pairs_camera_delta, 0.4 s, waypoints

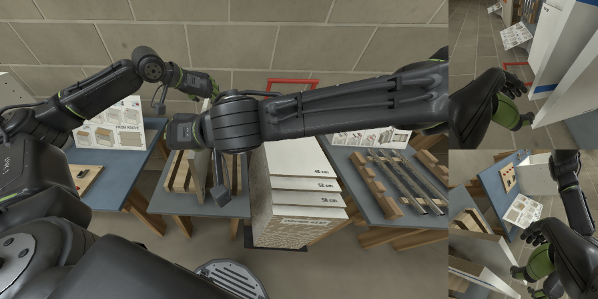R -82 -18 395, 3 1 100, -100 -3 3, 56, tips 15 11 124, 21 82 125, 4 82 125, -13 83 122, -27 85 109. L -72 -183 555, 4 2 100, -100 -4 4, 40, tips 14 -19 124, 21 -74 125, 4 -75 125, -12 -75 121, -27 -77 109. Base. Head 21 46. Camera 633, 0 -70 -72

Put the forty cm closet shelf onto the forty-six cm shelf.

R: position x=+0 y=+0 z=+0 grip=-1 thumb thumb_x=+0 thumb_y=+0 thumb_z=+0 index index_x=+0 index_y=+1 index_z=+0 middle middle_x=+0 middle_y=+0 middle_z=+0 ring ring_x=+0 ring_y=-1 ring_z=+0 little little_x=+0 little_y=-1 little_z=+0 | L: position x=+0 y=+0 z=+0 thumb thumb_x=+0 thumb_y=+1 thumb_z=+0 index index_x=+0 index_y=+0 index_z=+0 middle middle_x=+0 middle_y=-1 middle_z=+0 ring ring_x=+0 ring_y=+0 ring_z=+0 little little_x=+0 little_y=+0 little_z=+0 | base forward=-5 left=+12 turn_left=+0.0
